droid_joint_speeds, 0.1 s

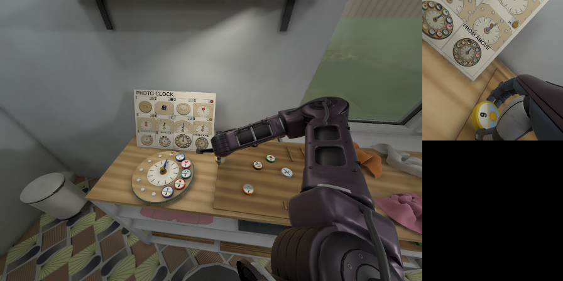R joints 105 61 -128 123 44 -76 112, 461 -282 74, 0 -1 -100, 79 -62 1, 39, tips 13 13 104, 20 64 105, 6 65 105, -9 35 48, -18 34 43. Torso joints 606. Base. Camera 123 -44 553, 64 -37 -67, -50 -87 0

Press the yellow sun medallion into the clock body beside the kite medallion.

[0.04, -0.46, 0.03, 0.28, -0.15, 0.25, -0.18, 0.70, 0.000, 0.000, 0.000, 0.000, 0.000, 0.000, 0.000, 0.000, 0.000, 0.000, 0.000, 0.000, 0.000, 0.000, 0.000, -0.028, 0.000, 0.000, 0.00]
